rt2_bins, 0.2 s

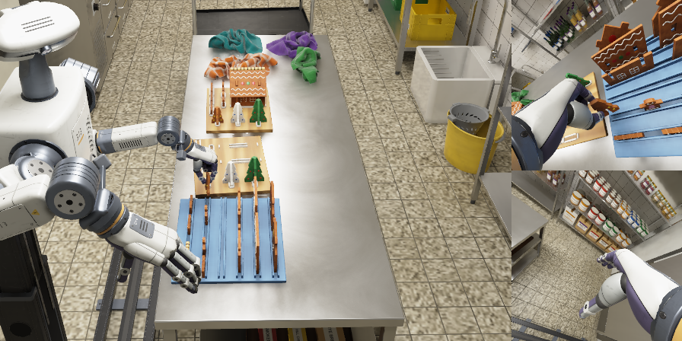R 365 -507 1430, 0 0 -100, 100 0 0, 96, tips 15 -12 123, 21 106 124, 4 106 125, -13 107 122, -28 104 102. L 382 388 956, 1 0 -100, -97 -25 -1, 0, tips 15 -39 124, 16 -57 125, 6 -44 66, -10 -41 58, -21 -40 53. Base. Camera 511 -1254 2189, 1 81 -59, 100 -1 1

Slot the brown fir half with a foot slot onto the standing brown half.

0 128 128 128 128 128 128 0 128 128 128 128 128 128 128 128 128 128 128 128 128 128 128 127 132 139 128 127 156 253 128 128 128 128 128 128 128 128 127 128 128 128 128 128 127 128 128 128
